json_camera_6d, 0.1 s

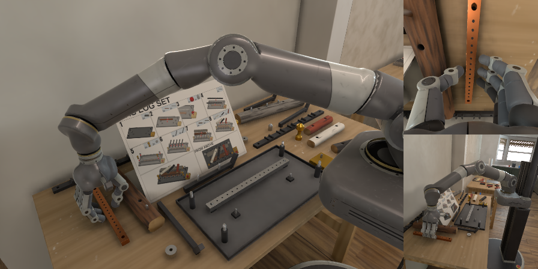R -285 211 825, 3 85 52, -80 33 -49, 30, tips 0 -28 175, 30 26 178, 0 26 178, -30 25 178. Base. Camera 644, -6 -84 -54
{"arm": {"position": [-0.285, 0.211, 0.825], "rotation": [0.593, 0.404, -0.697, -0.805, 0.334, -0.491], "gripper": 0.030, "thumb": [0.000, -0.028, 0.175], "index": [0.030, 0.026, 0.178], "middle": [0.000, 0.026, 0.178], "ring": [-0.030, 0.025, 0.178]}, "base": [0.000, 0.000, 0.000]}

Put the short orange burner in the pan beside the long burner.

{"arm": {"position": [-0.284, 0.219, 0.831], "rotation": [0.586, 0.407, -0.701, -0.810, 0.330, -0.485], "gripper": 0.031, "thumb": [0.000, -0.028, 0.176], "index": [0.030, 0.026, 0.178], "middle": [0.000, 0.026, 0.178], "ring": [-0.030, 0.026, 0.178]}, "base": [0.000, 0.000, 0.000]}
